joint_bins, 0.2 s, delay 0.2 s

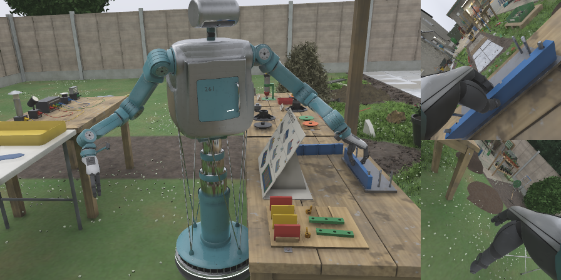R joints -35 20 53 88 77 -58 -64, 146 -572 7, 0 0 -100, 100 0 0, 96, tips 15 -12 123, 21 106 124, 4 106 125. L joints 16 48 -23 86 11 -77 85, 445 515 50, -1 3 -100, -42 -91 -2, 15, tips 16 -34 124, 21 -64 125, 5 -64 126. Torso joints 369. Base. Camera 1553 -512 655, -90 29 -32, 32 95 -4

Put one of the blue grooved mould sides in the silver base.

128 128 128 128 128 128 128 255 128 128 128 128 128 128 128 128 128 128 128 128 128 128 128 128 69 127 128 128 128 129 129 127 130 128 128 128 128 128
